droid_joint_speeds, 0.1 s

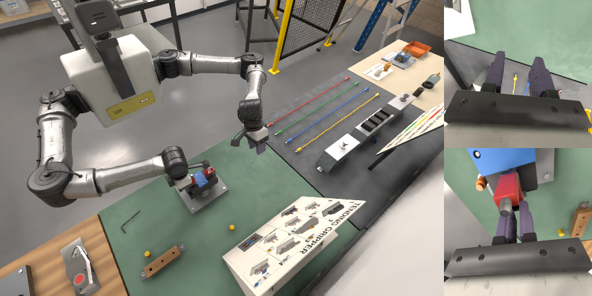R joints 93 16 -96 93 -87 84 -9, 514 -2 131, 0 0 -100, 100 -8 0, 9. L joints 90 54 -82 102 -104 86 -47, 580 311 196, 32 4 -95, -94 8 -32, 38. Torso joints 338. Base. Camera 893 -89 868, -47 34 -81, 59 81 0

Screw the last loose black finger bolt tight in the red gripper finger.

[0.02, -0.02, -0.02, 0.09, 0.01, 0.01, 2.28, 1.00, 0.00, 0.00, 0.00, 0.01, 0.00, 0.00, 0.00, 0.60, 0.000, 0.000, 0.000, 0.00]
